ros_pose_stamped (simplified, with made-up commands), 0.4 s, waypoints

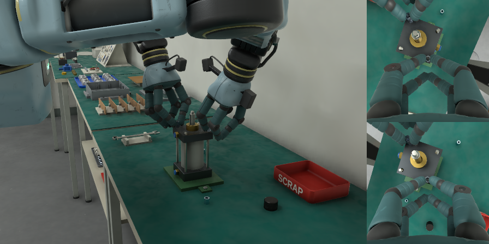R 441 -73 123, -14 38 -91, 94 33 -1, 4, tips 18 -10 130, 19 9 130, -19 5 128, -19 -5 128. L 376 16 123, 12 -34 -93, -94 -34 0, 4, tips 18 10 130, 19 -10 130, -19 -5 128, -19 5 128. Base. Camera 120 -714 359, 35 89 -29, 93 -36 -1
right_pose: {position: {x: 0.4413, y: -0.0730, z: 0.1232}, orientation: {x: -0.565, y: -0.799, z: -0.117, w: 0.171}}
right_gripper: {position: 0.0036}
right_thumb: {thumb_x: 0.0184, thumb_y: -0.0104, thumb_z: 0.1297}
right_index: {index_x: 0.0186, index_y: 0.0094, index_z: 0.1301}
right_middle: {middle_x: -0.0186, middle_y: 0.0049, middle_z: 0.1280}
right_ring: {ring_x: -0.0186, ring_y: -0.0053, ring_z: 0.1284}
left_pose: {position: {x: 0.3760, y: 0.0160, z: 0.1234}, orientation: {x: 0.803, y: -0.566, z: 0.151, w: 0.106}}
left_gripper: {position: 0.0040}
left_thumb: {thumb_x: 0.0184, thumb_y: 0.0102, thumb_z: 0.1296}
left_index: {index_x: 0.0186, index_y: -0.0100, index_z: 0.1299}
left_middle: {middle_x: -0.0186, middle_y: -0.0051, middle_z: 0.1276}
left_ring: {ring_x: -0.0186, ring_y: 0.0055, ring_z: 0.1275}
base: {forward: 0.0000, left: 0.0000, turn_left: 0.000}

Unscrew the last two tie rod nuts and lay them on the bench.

right_pose: {position: {x: 0.4538, y: -0.0573, z: 0.1235}, orientation: {x: -0.075, y: -0.974, z: -0.015, w: 0.213}}
right_gripper: {position: 0.0000}
right_thumb: {thumb_x: 0.0184, thumb_y: 0.0056, thumb_z: 0.1227}
right_index: {index_x: 0.0186, index_y: -0.0155, index_z: 0.1162}
right_middle: {middle_x: -0.0186, middle_y: -0.0131, middle_z: 0.1170}
right_ring: {ring_x: -0.0186, ring_y: 0.0137, ring_z: 0.1174}
left_pose: {position: {x: 0.3632, y: 0.0009, z: 0.1250}, orientation: {x: 0.979, y: -0.073, z: 0.188, w: 0.017}}
left_gripper: {position: 0.0000}
left_thumb: {thumb_x: 0.0184, thumb_y: -0.0076, thumb_z: 0.1206}
left_index: {index_x: 0.0186, index_y: 0.0180, index_z: 0.1129}
left_middle: {middle_x: -0.0186, middle_y: 0.0168, middle_z: 0.1136}
left_ring: {ring_x: -0.0186, ring_y: -0.0164, ring_z: 0.1135}
base: {forward: 0.0000, left: -0.0001, turn_left: 0.000}
